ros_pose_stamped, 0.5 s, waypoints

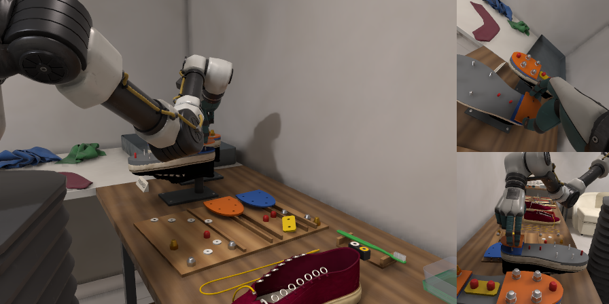R 616 -398 188, 0 0 -100, 93 36 0, 53, tips 14 15 125, 23 81 125, 6 84 125, -10 43 56, -22 41 51. Base. Camera -530 -368 418, 97 -10 -24, -10 -99 -1
pose: {position: {x: 0.6162, y: -0.3976, z: 0.1879}, orientation: {x: 0.565, y: 0.825, z: 0.000, w: 0.000}}
gripper: {position: 0.0527}
thumb: {thumb_x: 0.0138, thumb_y: 0.0148, thumb_z: 0.1246}
index: {index_x: 0.0234, index_y: 0.0812, index_z: 0.1255}
middle: {middle_x: 0.0061, middle_y: 0.0837, middle_z: 0.1253}
ring: {ring_x: -0.0100, ring_y: 0.0430, ring_z: 0.0559}
little: {little_x: -0.0218, little_y: 0.0415, little_z: 0.0508}
base: {forward: 0.0000, left: 0.0000, turn_left: 0.000}

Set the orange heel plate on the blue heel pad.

pose: {position: {x: 0.6164, y: -0.3962, z: 0.1804}, orientation: {x: 0.565, y: 0.825, z: 0.000, w: 0.000}}
gripper: {position: 0.0381}
thumb: {thumb_x: 0.0169, thumb_y: 0.0389, thumb_z: 0.1198}
index: {index_x: 0.0227, index_y: 0.0696, index_z: 0.1243}
middle: {middle_x: 0.0055, middle_y: 0.0711, middle_z: 0.1226}
ring: {ring_x: -0.0101, ring_y: 0.0432, ring_z: 0.0557}
little: {little_x: -0.0212, little_y: 0.0407, little_z: 0.0512}
base: {forward: -0.0001, left: -0.0001, turn_left: 0.000}
